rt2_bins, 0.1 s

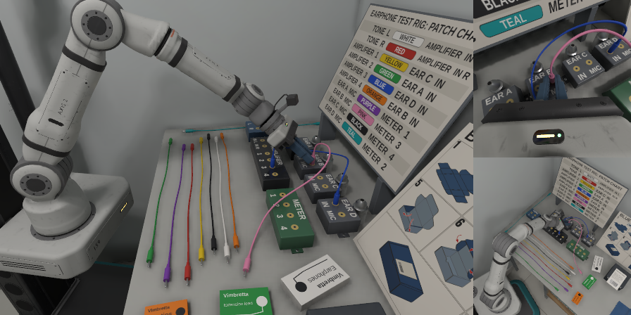R 725 164 859, 76 -14 -63, -17 -99 1, 11. Camera 640 -533 1281, -14 84 -53, 99 15 -1

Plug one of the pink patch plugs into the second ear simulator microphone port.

0 128 128 126 128 128 128 255
